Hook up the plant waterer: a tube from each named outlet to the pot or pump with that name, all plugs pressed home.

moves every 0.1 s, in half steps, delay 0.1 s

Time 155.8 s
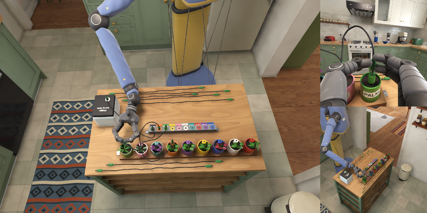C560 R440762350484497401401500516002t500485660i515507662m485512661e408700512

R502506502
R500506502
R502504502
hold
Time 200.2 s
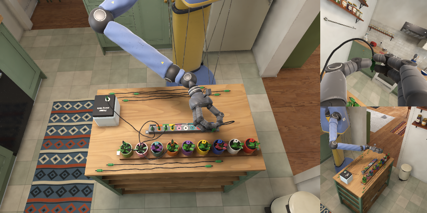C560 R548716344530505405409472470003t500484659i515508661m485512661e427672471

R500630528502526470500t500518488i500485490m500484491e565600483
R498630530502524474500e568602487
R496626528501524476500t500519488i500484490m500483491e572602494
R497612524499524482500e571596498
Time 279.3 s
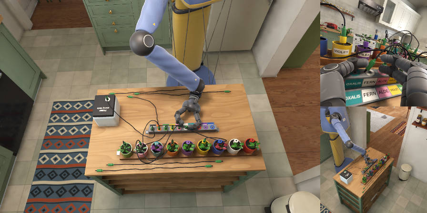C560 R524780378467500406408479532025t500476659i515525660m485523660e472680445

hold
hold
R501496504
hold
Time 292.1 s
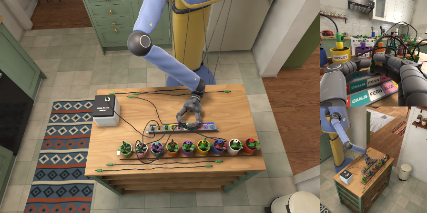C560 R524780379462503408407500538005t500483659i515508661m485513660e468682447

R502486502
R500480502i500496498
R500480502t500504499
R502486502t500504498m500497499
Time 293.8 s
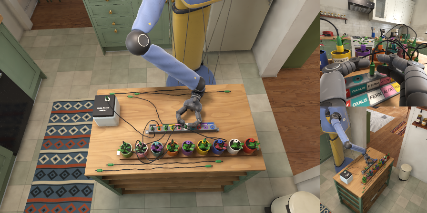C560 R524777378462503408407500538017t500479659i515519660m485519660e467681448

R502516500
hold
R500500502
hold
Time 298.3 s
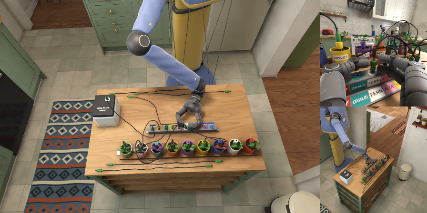C560 R523781378462510408408502538018t500479658i515520660m485520660e464680448

hold
hold
hold
hold
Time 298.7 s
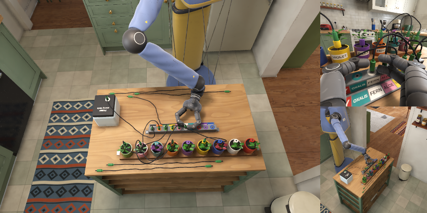C560 R523781377463516409408503538018t500479658i515520660m485520660e463679448

hold
R501496506492500503500
R503496507487500506500t500504500i500496500m500496500
R503496505491500507500t500505500m500495500
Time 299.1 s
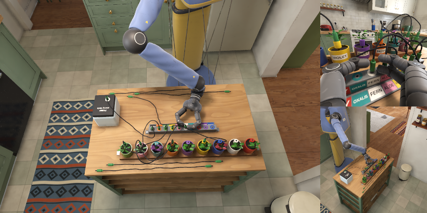C560 R523781378463510408407502538017t500480658i515519660m485519660e465680448

Ri500496500
R501496504t500503500i500495500m500495500
Rt500498500m500495500
Ri500496500m500495500
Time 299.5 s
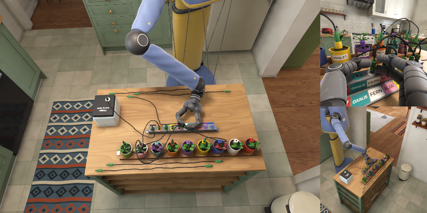C560 R523780378462509408407501538008t500484659i515514660m485515660e466681448

Ri500495500m500501500
hold
Ri500495500
Rt500505498i500498499m500495498
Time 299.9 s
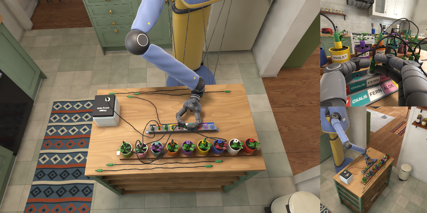C560 R523780378462509408407501538008t500481658i515510660m485514660e466681448

Rt500513493i500493495m500488494
Rt500510495i500495496m500490496
Rt500507498i500496498m500493498
Rt500507497i500496498
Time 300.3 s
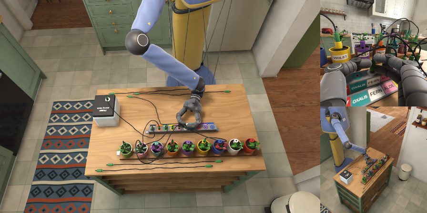C560 R523780378462509408407502538004t500484658i515509659m485512660e466681448

Ri500495497m500493497
Rt500508496i500494497m500492496
hold
Rt500509495i500493496m500491496
Rt500510495
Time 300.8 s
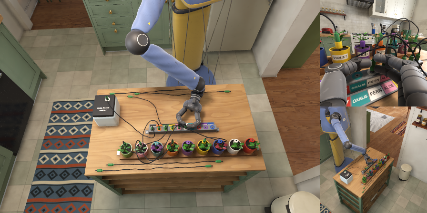C560 R523780378462509408407502538003t500485658i515509660m485512660e466681448

Ri500492495m500490495
Rt500511494
hold
Rt500512494i500491495m500489495
hold
Rt500513493i500490494m500488494
R502496502498500502500
R502496502495500503500t500514492i500489493m500487493
R504498503495500503500
hold
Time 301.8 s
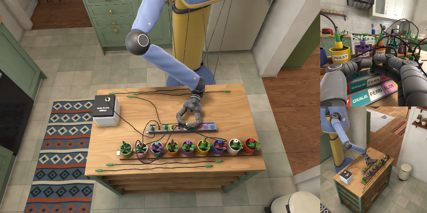C560 R524780378462507408407501538003t500485659i515509660m485512660e467682448

Rt500515491i500488493m500485493
hold
R500500502t500516490i500487492m500485492
R500502502
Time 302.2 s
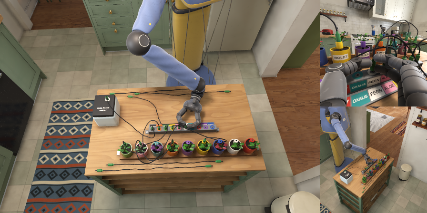C560 R524780378462506408407501538003t500485659i515509660m485512661e467682448

R502502502t500517489i500486491m500484491
R502504502
hold
Rt500518488i500485490m500482490
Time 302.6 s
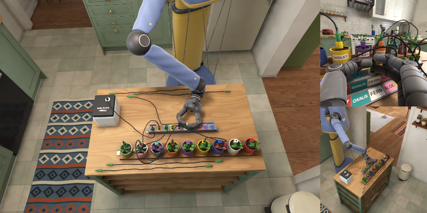C560 R524781378462506408407501538003t500485659i515508660m485512661e468682447

hold
hold
R500516502t500519487i500484490m500481490
R499528504
R501530506t500520486i500483489m500481489
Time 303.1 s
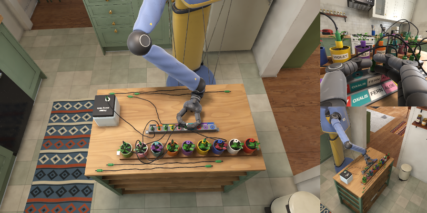C560 R524782378462506408407501538003t500485659i515508660m485512661e469683447

R500528502
Rt500521486m500480488
hold
R498514502t500522485i500482489m500479488
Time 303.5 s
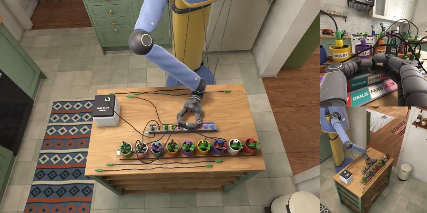C560 R524782378462505408407501538003t500485659i515508660m485512661e470683447

R498504502
R500502502
Rt500523484i500481488m500478487e507496497
hold
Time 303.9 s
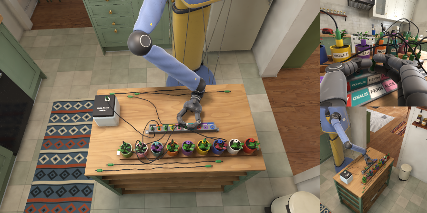C560 R524782378462506408407500538002t500485659i515508660m485512661e469682447

R500502502
R501496504500500500500
hold
hold
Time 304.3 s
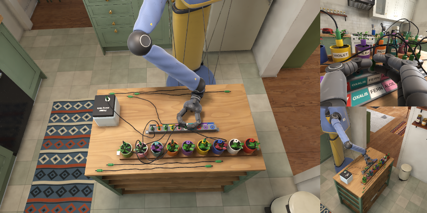C560 R524782378462506408407500538002t500485659i515508660m485512661e468682447

hold
R501494504500500500500
hold
Rt500524483i500481487m500478486
hold
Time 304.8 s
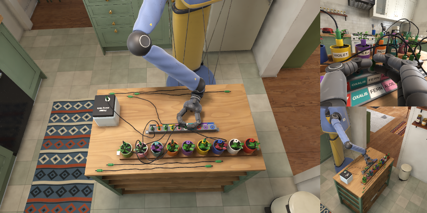C560 R524782379463506407407500537002t500485659i515508660m485512661e468682447

hold
R502498502t500521485i500484489m500481488
R500500502498502498500t500509494i500497495m500493494
R500502502t500495500i500510499m500506498
Rt500491501i500514500m500510499
Rt500489501i500515500m500511499
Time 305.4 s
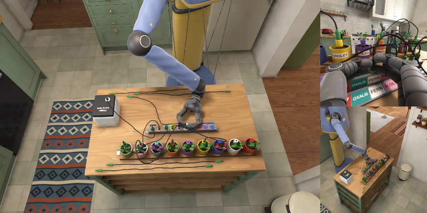C560 R524782378462506408408501538006t500484658i515512659m485514660e469682447

Rt500492500i500508501m500510500
Rt500498499m500509501
Rm500508502
Ri500499500m500507502
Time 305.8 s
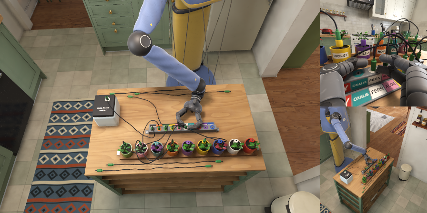C560 R524782378462506408408501538024t500476658i515523660m485522658e468683447

Rt500501500m500506502
Rm500506503
Rm500505503
hold
Rm500504503
hold
Rm500503502
Rm500503502
R503498519502496500500
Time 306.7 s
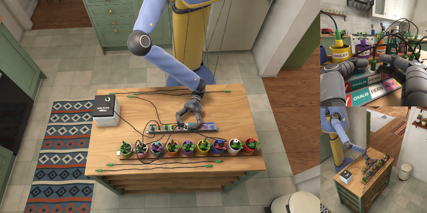C560 R524782378462506408408501538024t500476658i515522660m485523660e468683447

R511490540507492497500m500502502
R519478565512490490500
R527462583517488478500m500498499
R516460585522492461500m500497498
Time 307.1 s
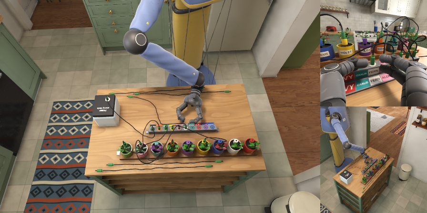C560 R528779391470518406405506532025t500476658i515522660m485525662e460678449

R498468574525502441500m500497498
R479478560526512431500
R470488544526518429500
R465494533524522433500m500499500
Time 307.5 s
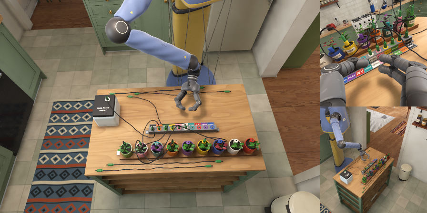C560 R524775404480547414420542542023t500476658i515522660m485523660e440665458

R464496529523526435500e396462576
R459496531525532435500e390488593
R451492533523536437500e405478586
R445488531521542440500
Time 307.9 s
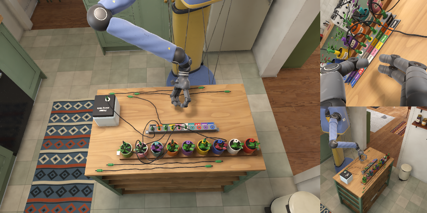C560 R515775411489568428459563566023t500476658i515522660m485522660e419660475

R435492531520548444500
R431492529517552448500
R429492528515558450500
R433492529515560454500
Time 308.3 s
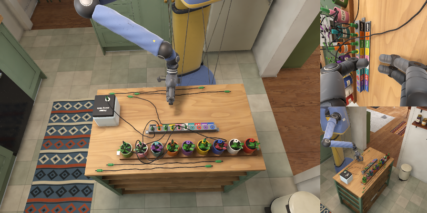C560 R500774417494580441515560579023t500476658i515522660m485522660e405654490

R433494529514562458500
R434494527514562462500
R434494525513564463500
R436494525511566465500
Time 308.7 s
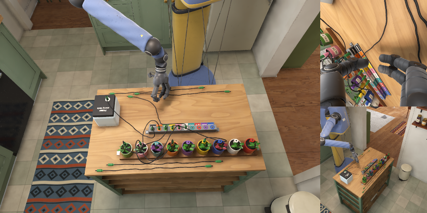C560 R485774423495588452566539564023t500476658i515522660m485522660e397649503

R436494525511568467500
R436494525512570471500
R436494525512572473500
R440494524510570473500
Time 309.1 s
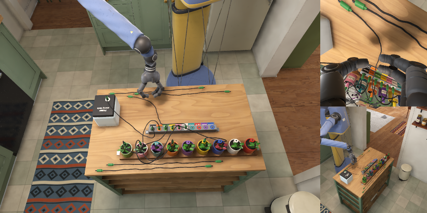C560 R470773428494592463596515521023t500476658i515522660m485522660e392645512

R440496526510570475500
R440496526511572477500
R442498524511574479500
R446498523511574481500
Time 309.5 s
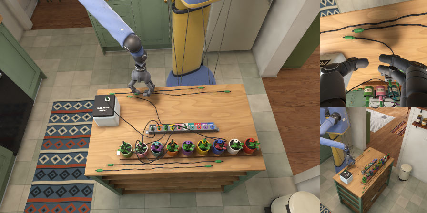C560 R457774434494596474595497468023t500476658i515522660m485522660e388641520

R449500521510572483500e490496527
R451500521508574483500
R453502522510574483500
R454506522510574485500
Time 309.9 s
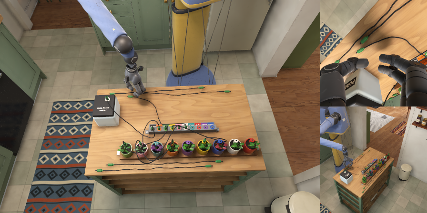C560 R446774438495599484562491422023t500476658i515522660m485522660e386640525

R457508518510574487500
R466512515512570490500
R474520512513560492500
R482526510511544493500
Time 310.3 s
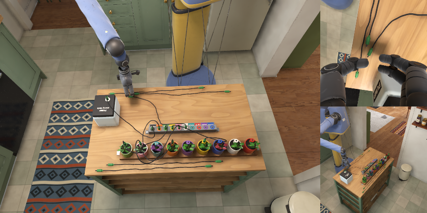C560 R437778442499600495514495401023t500476658i515522660m485522660e386640525

R491530507509530495500
R499522504506516499500
R502508502
R502498502500500500500
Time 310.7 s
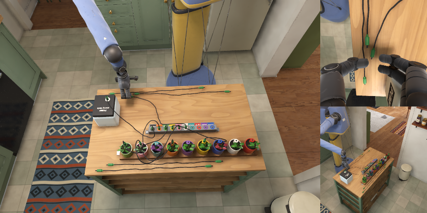C560 R436784442500600500499500400023t500476658i515522660m485522660e387641522

hold
hold
hold
hold
R502500500
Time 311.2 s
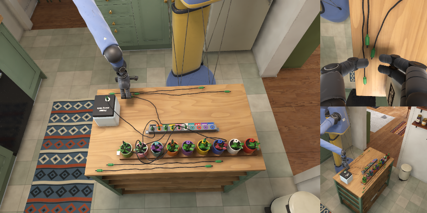C560 R436783442500600500499500400023t500476658i515522660m485522660e387641522

hold
hold
hold
R507512495500508500500
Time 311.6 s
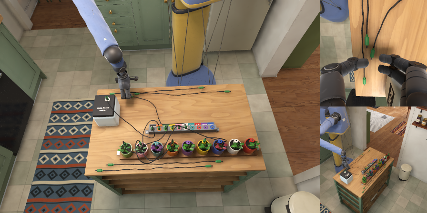C560 R436784442500600500499500400023t500476658i515522660m485522660e388641522

R512530488500514500500
R514538484500516500500
R512536486500516500500
R507524493500510500500
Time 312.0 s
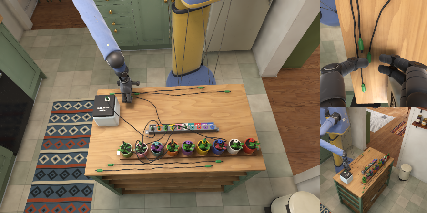C560 R439793438501600501487501401023t500476658i515522660m485522660e391645515

R504512503
R503504510
R502502514
R502504514
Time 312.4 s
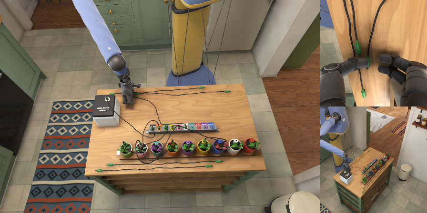C560 R439794439501600501486501401023t500476658i515522660m485522660e391645514

R504506513
R505508511
R503508510
R502504512
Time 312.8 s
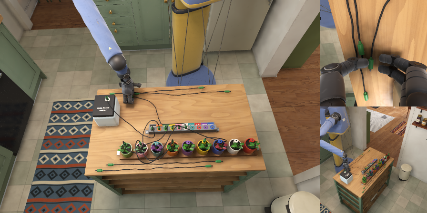C560 R439797441501600501486501401023t500476658i515522660m485522660e391646514

R502500514
R503498508
R502498500
Rt500504500i500496500m500496500
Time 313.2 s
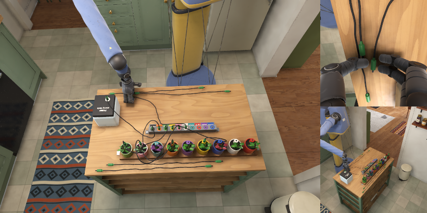C560 R440797442501600500486500401023t500476658i515522660m485522660e391645514

Ri500495500m500495500
Rt500504500m500495500
Rt500503500i500495500m500495500
Rt500503500i500495500m500495500
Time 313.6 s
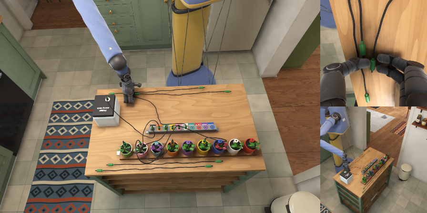C560 R440797442501600500486501401013t500481658i515517660m485517660e391645514

Ri500495500m500495500
Rt500503500i500495500m500495500
Rt500504500i500495500m500495500
Rt500499500i500495500m500500499
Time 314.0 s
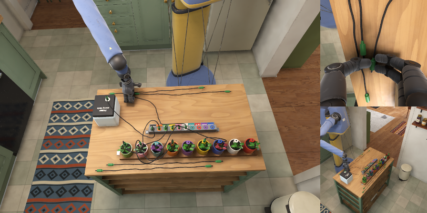C560 R440797442501600500486501401006t500483659i515511660m485512661e391645514

Rt500499500i500498500m500499499
Rt500509495i500494496m500492496
Rt500508496i500496497m500493497
Rt500505498i500498498m500496498
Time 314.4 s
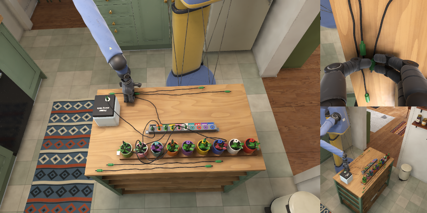C560 R440797442501600500486501401004t500484659i515509660m485512660e391645514

R502500502t500505498m500495499
R502502502i500497498m500495498
Rt500506497
hold
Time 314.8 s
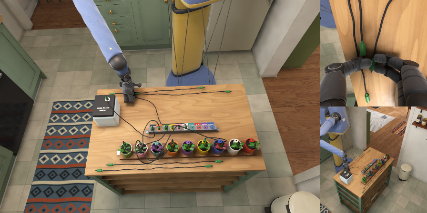C560 R440797442501600500486500401004t500484658i515509659m485512660e391646514

Rt500507497i500496498m500494498
hold
R499496504
R497476506498500500500t500508496i500495497m500493497
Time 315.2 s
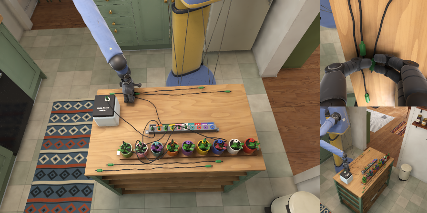C560 R439797442501600500486501401004t500484659i515509660m485512660e391645514

R499452504494502499500
R517428492490502497500t500509495i500493497m500491496
R540416475485502492500
R561420456482502487500t500510494i500493496
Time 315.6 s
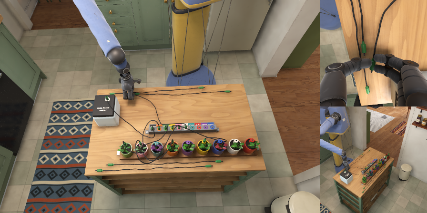C560 R443784440504600493485493401004t500484659i515509660m485512660e387641522

R575428444480502485500t500511494i500492496m500490495
R582434437480500485500
R584436437480500483500t500512493i500492495m500489494
R586438437480500483500
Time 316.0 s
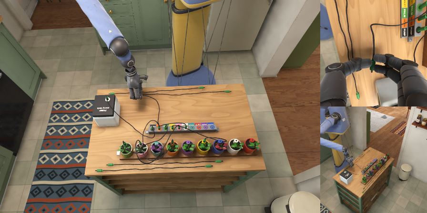C560 R461769426514597478483481403003t500484659i515509660m485512661e387640522

R587438440480500483500t500513492i500491494m500488494
R589440440480500483500
R590440438478500483500
R587440440480500483500t500514491i500490493m500487493
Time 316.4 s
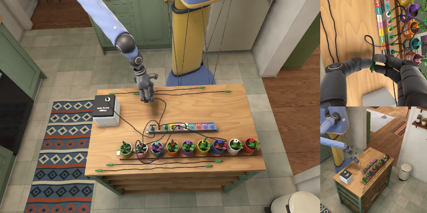C560 R482754409527589463479468408003t500484659i515509660m485512661e389641517

R587440440480500483500
R589442440480500481500t500515491i500489494m500486493
R589442440480502481500
R589442440480502481500t500516490i500488493m500485492
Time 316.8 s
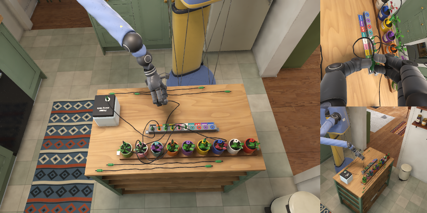C560 R500744397537580453475460412003t500484659i515508660m485512661e393644510

R591440440480500481500
R591442440480500481500t500517489i500487492m500484491
R591442440480502481500e527496449
R591442440483502479500t500518488i500487491m500483491e532490446
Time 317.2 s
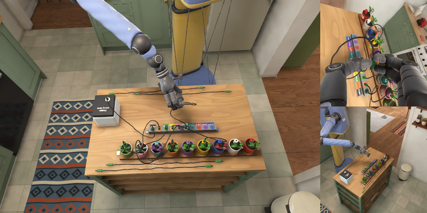C560 R518732384546569444469453417003t500484659i515508660m485512661e398646501

R604436434479502477500
R615432429477504475500
R604440436481504477500t500520487i500486490m500482490
R593450444483504477500
